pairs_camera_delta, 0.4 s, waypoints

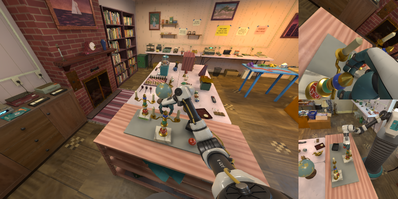R 120 95 717, 1 82 58, -92 -21 32, 38, tips 15 20 125, 24 73 126, 7 73 125, -10 40 64, -22 40 56. Base. Camera 1556, 0 -81 -58

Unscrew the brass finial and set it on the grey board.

position x=-1 y=-1 z=+1 rotation rx=+0.6 ry=+40.2 rz=+29.1 grip=-2 thumb thumb_x=+0 thumb_y=+2 thumb_z=+0 index index_x=+1 index_y=-1 index_z=+0 middle middle_x=+0 middle_y=-1 middle_z=+0 ring ring_x=+1 ring_y=-1 ring_z=+2 little little_x=+0 little_y=+0 little_z=+2
